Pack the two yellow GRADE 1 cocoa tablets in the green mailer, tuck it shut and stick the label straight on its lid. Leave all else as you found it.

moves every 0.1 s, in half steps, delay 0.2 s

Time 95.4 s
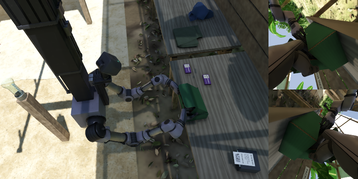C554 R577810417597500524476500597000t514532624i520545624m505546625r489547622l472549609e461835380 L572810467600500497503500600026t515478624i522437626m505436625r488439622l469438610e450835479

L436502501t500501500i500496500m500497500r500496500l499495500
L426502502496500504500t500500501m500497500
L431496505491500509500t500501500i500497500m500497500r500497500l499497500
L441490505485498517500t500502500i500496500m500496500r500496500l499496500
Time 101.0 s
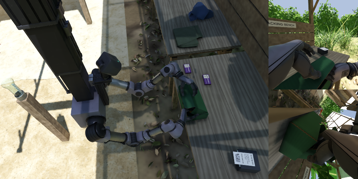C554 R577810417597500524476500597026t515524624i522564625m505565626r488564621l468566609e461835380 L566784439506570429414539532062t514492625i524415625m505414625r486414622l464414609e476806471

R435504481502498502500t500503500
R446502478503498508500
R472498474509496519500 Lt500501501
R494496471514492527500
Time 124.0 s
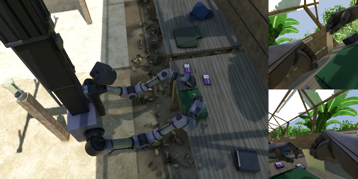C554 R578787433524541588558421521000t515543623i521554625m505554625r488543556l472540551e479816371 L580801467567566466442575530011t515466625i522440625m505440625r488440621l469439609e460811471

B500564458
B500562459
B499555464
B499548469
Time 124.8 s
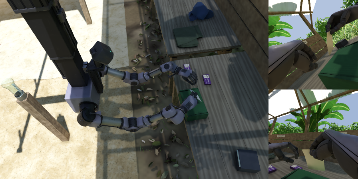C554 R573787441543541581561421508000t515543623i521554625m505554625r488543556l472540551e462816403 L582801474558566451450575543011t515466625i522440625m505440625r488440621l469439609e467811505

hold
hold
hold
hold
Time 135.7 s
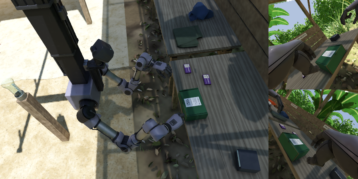C554 R540785389542585533567447552044t515518624i523576625m505576625r489540566l473538559e452818366 L530785485547584474425554538029t515475624i522431625m505431625r487431622l467430610e453825489

Rt500489500i501510500m500510500 L497498508502498502500t500511500i501489500m500489500r499489500l498491500
Rt500493500 Lt500511500i501489500m500490500r499489500l498490500
Lt500511500i501490500m500490500r499490500
Lt500507500
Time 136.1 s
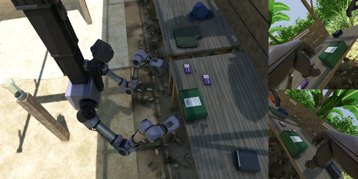C554 R536783385540587529570450551069t515505625i524589625m505589625r489540566l473538559e450816359 L525782490546586480421550535056t515488625i524418625m505417625r486417622l464417610e455824489

Ll499497499
R504498500
hold
hold
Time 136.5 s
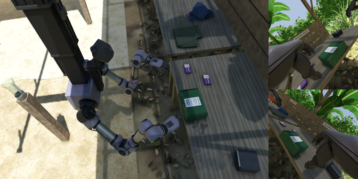C554 R536783385540587529570450551073t515503624i524591625m505591625r489540566l473538559e450816359 L525782490546587480421550535072t515497625i524410625m505409626r485410622l463411609e455824489

hold
hold
hold
hold
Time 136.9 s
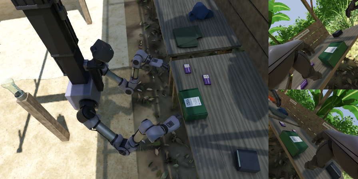C554 R536782385540587529570450551073t515503624i524591625m505591625r489540566l473538559e450816360 L525782490546587480421550535073t515497625i524410625m505409625r485410622l463409608e455824489

hold
hold
hold
hold
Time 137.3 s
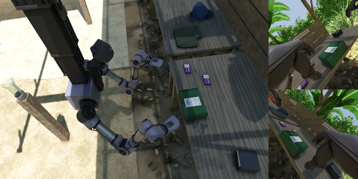C554 R536782385540587529570450551073t515503624i524591625m505591625r489540566l473538559e450816360 L525782490546587480421550535073t515497625i524410625m505409625r485410622l463409608e455824489

done
